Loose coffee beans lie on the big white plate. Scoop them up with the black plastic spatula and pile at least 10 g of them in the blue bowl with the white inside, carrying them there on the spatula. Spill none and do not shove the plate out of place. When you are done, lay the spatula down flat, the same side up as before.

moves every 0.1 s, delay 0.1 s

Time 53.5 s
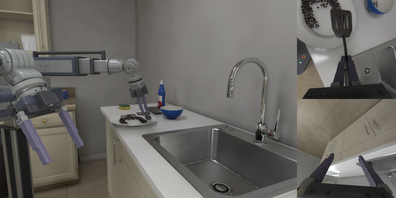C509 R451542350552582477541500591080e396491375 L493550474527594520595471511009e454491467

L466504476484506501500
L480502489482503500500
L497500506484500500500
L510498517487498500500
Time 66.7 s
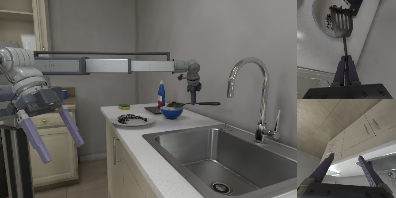C509 R452541350552582477541500591080e396490375 L567545522517587547554452569009e530490491

L499481508502496478500
L498480508501495479500
L497482506501496482500
L498486504501497487500
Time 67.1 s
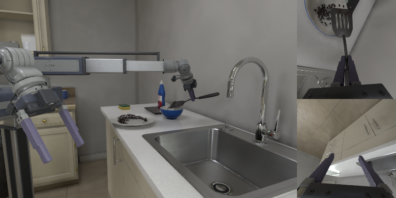C509 R452541350552582477541500591080e396490375 L567538525540576552532435569009e517490492

L502496500501499499500
L506506496502502511500
L507513493503504520500
L505513492502504522500
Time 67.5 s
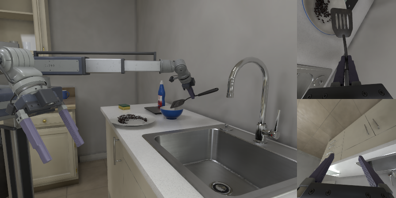C509 R451541350552582477541500591080e396490375 L568536526543573554527433569009e516490491

L499513491501503522500
L493511490499502522500
L479512489496500520500
L465511490494497517500
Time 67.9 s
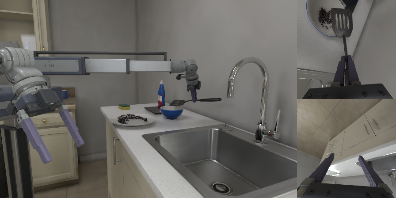C509 R452541350552582477541500591080e396490375 L568541523523581554548442566009e529490488

L453509492493493513500
L447507494493489510500
L446506494493487508500
L447505494493486506500
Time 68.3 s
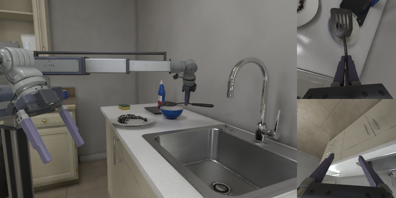C509 R452541350552582477541500591080e396490375 L554545520504587548553457573009e526490489

L452505490492484503500
L458506487491483499500
L468507485491482495500
L476507485491483492500
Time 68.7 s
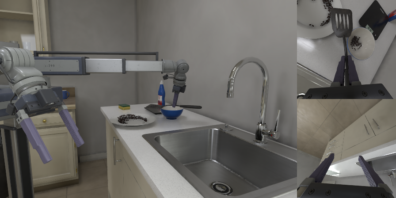C509 R451541350552582477541500591080e396490375 L536548517491592539538467586009e516490491

L484506487491484488500
L487505489492487485500
L488502494493491482500
L485499498495496481500
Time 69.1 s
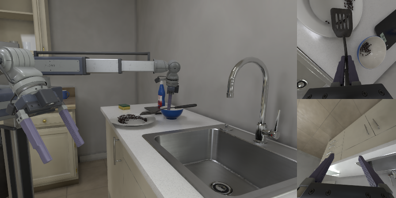C509 R452541350552582477541500591080e396490375 L528550512497596527516474595009e505490494

L482497506497499482500
L480495513498499486500
L479496522499495492500
L480498527499490497500
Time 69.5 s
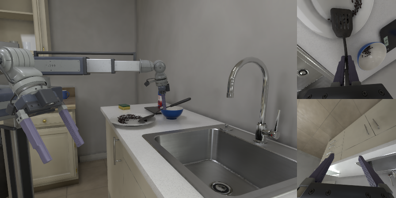C509 R451541350552582477541500591080e396490375 L522550514518596522506477597009e486490497

L478498532500485499500
L476498532500482500500
L472498529501480500500
L470499524500479500500
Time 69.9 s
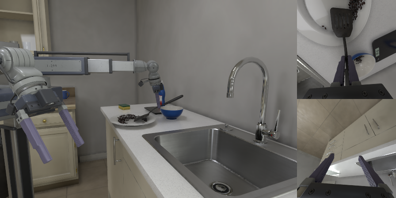C509 R451541350552582477541500591080e396490375 L516550523517596524492477597009e479490505

L469498516500480500500
L472499508500483500500
L480499501499488503500
L490500497498493507500
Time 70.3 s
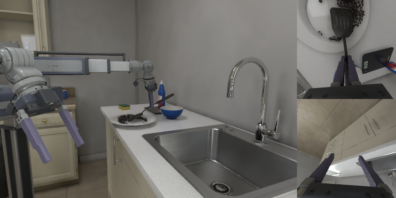C509 R451541350552582477541500591080e396490375 L504550532510596528466477591009e473490509

L502501493497500512500
L512501488496506515500
L517500481496513515500
L518498475497517512500
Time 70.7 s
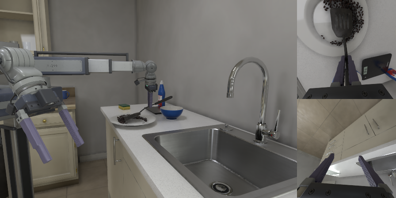C509 R451541350552582477541500591080e396490375 L503551530497597525466476591009e480490509

L517498470498520508500
L516497468499521506500
L515498468499520504500
L513498470500519502500
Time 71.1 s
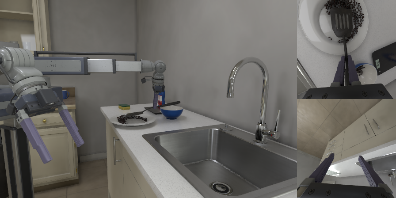C509 R451541350552582477541500591080e396490375 L509551520490597524491475596009e490490501

L510498477500514501500
L506498483500510500500
hold
hold
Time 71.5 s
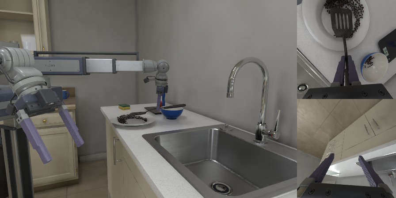C509 R451541350552582477541500591080e396490375 L513550511493596526510475596009e493490493

hold
L500499500
R499504499e500505500 L500504500e500505500
R499512499e500513500 L500512499e500513500
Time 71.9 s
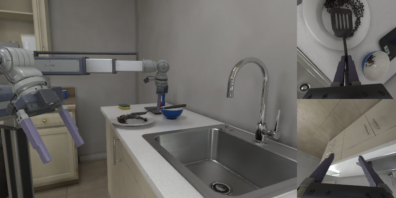C509 R451541350552582477541500591080e396490375 L514551510494596526512475596009e492490492

R500522500e501521500 L499522500e499521501
R500527500e501525500 L499526500e499525501
R500526500e500527501 L499526500e500527500
R499519500e499521501 L500519499e500521499
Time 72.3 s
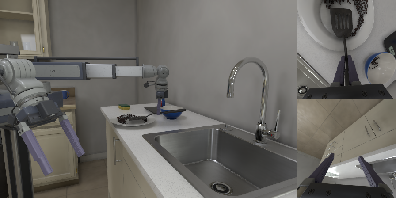C509 R452549350552582477541500591080e396496375 L514558510494596526512475596009e492496492

Re499511501 L500509499e500511499
Le500503500
R500499499
L499499500
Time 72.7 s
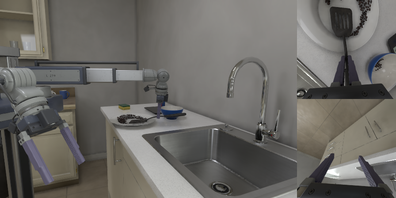C509 R451553350552582477541500591080e396502375 L514562509493596526512475596009e493502492

hold
hold
R499499500 L496499501
L492499502500500499500
L485499503500500498500
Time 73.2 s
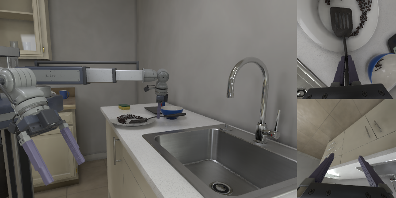C509 R451553350552582477541500591080e396502375 L513562510493596526512475596009e492502492

L481499503
L478499503
L478499503
L479499504
